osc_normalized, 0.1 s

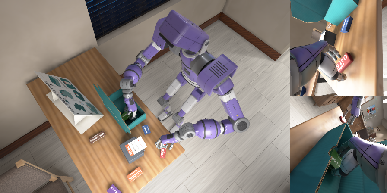R 472 -61 37, 45 2 -89, -1 100 1, 49, tips 15 14 124, 24 79 125, 7 79 125, -10 43 56. L 421 259 23, 36 28 -89, -70 72 -6, 56, tips 15 -10 125, 24 -82 126, 6 -81 125, -10 -40 66. Base. Camera 715 402 1291, -29 -35 -89, -79 61 2

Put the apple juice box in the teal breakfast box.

[-0.014, -0.024, 0.106, 0.044, 0.032, -0.057, -0.17, 0.000, -0.021, 0.000, 0.000, 0.009, 0.000, 0.000, 0.010, 0.000, 0.000, -0.006, 0.019, 0.000, 0.000, 0.000, 0.000, 0.000, 0.000, -0.01, 0.000, -0.014, 0.000, 0.000, 0.012, 0.000, 0.000, 0.012, 0.000, 0.000, 0.000, 0.000, 0.000, 0.000, 0.000]
